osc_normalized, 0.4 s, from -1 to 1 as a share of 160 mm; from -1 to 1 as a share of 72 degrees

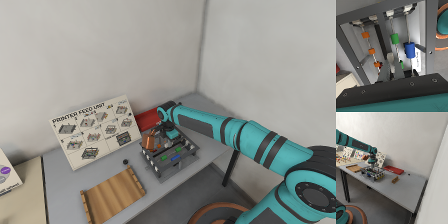R 527 -89 109, -1 0 -100, -96 27 0, 13. Camera 143 375 793, 51 -61 -61, -78 -63 -1

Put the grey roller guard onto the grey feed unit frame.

[0.006, -0.001, -0.063, 0.000, 0.000, 0.000, 1.00]
